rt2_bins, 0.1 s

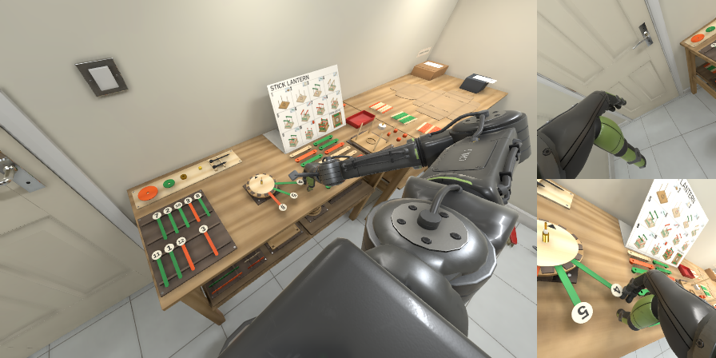R 352 -492 23, 5 -4 -100, 80 -60 6, 18, tips 15 30 124, 24 63 125, 6 63 125, -10 40 66, -22 39 60. L 323 492 345, 0 0 -100, -100 0 0, 96, tips 15 12 123, 21 -106 124, 4 -106 125, -13 -107 122, -28 -104 102. Base. Head -41 48. Camera 79 -53 606, 51 -44 -74, -66 -75 0

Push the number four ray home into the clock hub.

0 129 129 128 128 128 128 206 128 128 128 128 128 128 128 128 128 128 128 128 128 128 128 128 128 128 128 128 128 0 128 128 128 128 128 128 128 128 128 128 128 128 128 128 128 128 128 128 128 128
